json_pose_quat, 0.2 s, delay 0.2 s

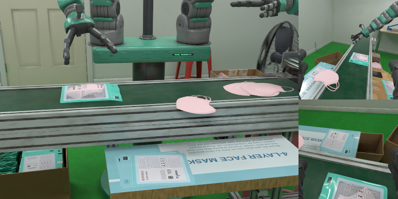R 688 -283 965, 69 29 -66, 31 -95 -9, 126, tips 0 -75 146, 12 74 147, -12 74 147. L 577 257 1088, 30 -95 -7, -95 -30 6, 126, tips 0 75 145, 12 -74 147, -12 -74 147. Camera 1744 -261 1219, -92 14 -36, 15 99 2
{"right": {"position": [0.688, -0.283, 0.965], "rotation": [0.105, -0.902, -0.127, -0.398], "gripper": 0.126, "thumb": [0.000, -0.075, 0.146], "index": [0.012, 0.074, 0.147], "middle": [-0.012, 0.074, 0.147]}, "left": {"position": [0.577, 0.257, 1.088], "rotation": [0.419, 0.602, -0.416, 0.538], "gripper": 0.126, "thumb": [0.000, 0.075, 0.145], "index": [0.012, -0.074, 0.147], "middle": [-0.012, -0.074, 0.147]}}

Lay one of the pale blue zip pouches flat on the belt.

{"right": {"position": [0.757, -0.217, 0.926], "rotation": [0.072, -0.945, -0.081, -0.309]}}
